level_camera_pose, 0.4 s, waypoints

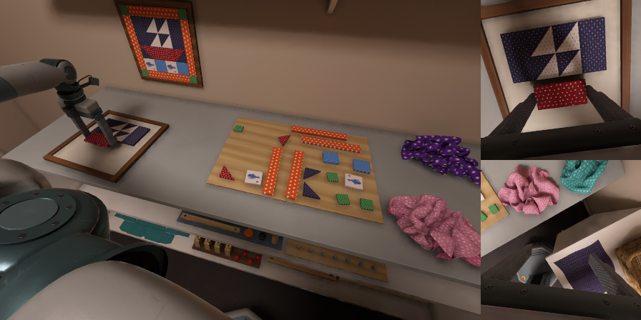R 526 312 47, 0 100 0, 60 0 -80, 128. L -544 537 622, 0 100 0, 94 0 -34, 110. Base. Head 34 47. Camera 586, 0 73 69, 100 0 0
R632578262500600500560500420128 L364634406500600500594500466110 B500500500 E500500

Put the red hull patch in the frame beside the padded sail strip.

L364635405499600500594500466103
